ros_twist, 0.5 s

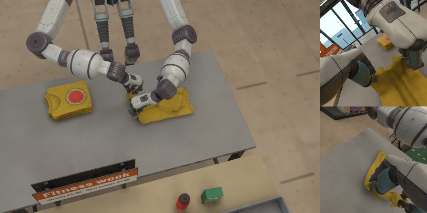R 685 -58 111, 0 -14 -99, -1 99 -14, 0, tips 20 47 153, 30 63 155, 6 65 152. L 825 -61 114, -1 -14 -99, 0 99 -14, 0, tips 20 -47 153, 27 -68 155, 6 -66 155. Base. Camera 1715 -312 1795, -46 20 -87, 27 96 7

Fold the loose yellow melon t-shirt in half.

right_twist: {linear: {x: 0.002, y: 0.067, z: 0.061}, angular: {x: -0.13, y: 0.00, z: 0.00}}
right_gripper: {position: 0.000}
right_thumb: {thumb_x: 0.000, thumb_y: 0.000, thumb_z: 0.000}
right_index: {index_x: 0.000, index_y: 0.000, index_z: 0.000}
right_middle: {middle_x: 0.000, middle_y: 0.000, middle_z: 0.000}
left_twist: {linear: {x: 0.005, y: 0.065, z: 0.058}, angular: {x: -0.13, y: 0.00, z: 0.00}}
left_gripper: {position: 0.000}
left_thumb: {thumb_x: 0.000, thumb_y: 0.000, thumb_z: 0.000}
left_index: {index_x: 0.000, index_y: 0.000, index_z: 0.000}
left_middle: {middle_x: 0.000, middle_y: 0.000, middle_z: 0.000}
cmd_vel: {linear: {x: 0.000, y: 0.000}, angular: {z: 0.000}}
